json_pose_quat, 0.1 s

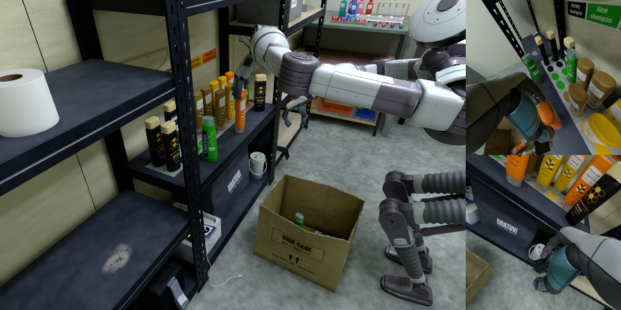R 715 -224 578, -15 0 -99, 99 -1 -15, 51, tips 21 22 153, 30 93 155, 6 94 155. L 927 9 812, 17 -18 -97, -1 -98 18, 68, tips 21 -14 153, 30 -102 155, 6 -102 155. Base. Camera 350 1212 1339, 38 -74 -55, -89 -46 0
{"right": {"position": [0.715, -0.224, 0.578], "rotation": [0.054, -0.709, -0.701, 0.052], "gripper": 0.051, "thumb": [0.021, 0.022, 0.153], "index": [0.030, 0.093, 0.155], "middle": [0.006, 0.094, 0.155]}, "left": {"position": [0.927, 0.009, 0.812], "rotation": [0.093, 0.992, 0.002, 0.083], "gripper": 0.068, "thumb": [0.021, -0.014, 0.153], "index": [0.030, -0.102, 0.155], "middle": [0.006, -0.102, 0.155]}, "base": [0.000, 0.000, 0.000]}

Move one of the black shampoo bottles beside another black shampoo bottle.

{"right": {"position": [0.716, -0.224, 0.578]}, "left": {"position": [0.927, 0.004, 0.828], "rotation": [0.091, 0.992, -0.046, 0.071], "gripper": 0.066, "thumb": [0.021, -0.016, 0.153], "index": [0.030, -0.101, 0.155], "middle": [0.006, -0.101, 0.155]}}
